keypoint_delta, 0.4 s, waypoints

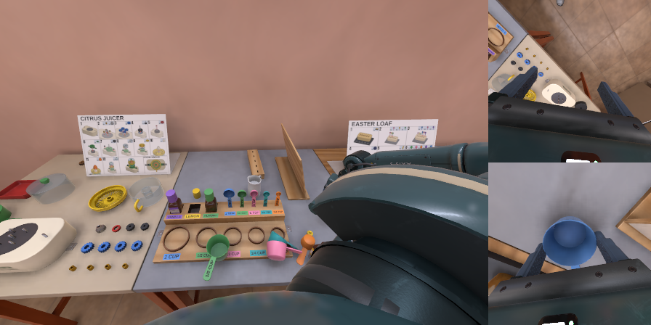R 351 513 393, 1 100 -1, -73 1 68, 87. L -505 165 3, 1 100 -1, -77 0 -64, 110. Base. Head -40 38. Camera 566, 0 61 79, 100 0 0

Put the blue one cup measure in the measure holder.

R484431498485500499513500499 L502500500497500501497501501 B500500500 E500500
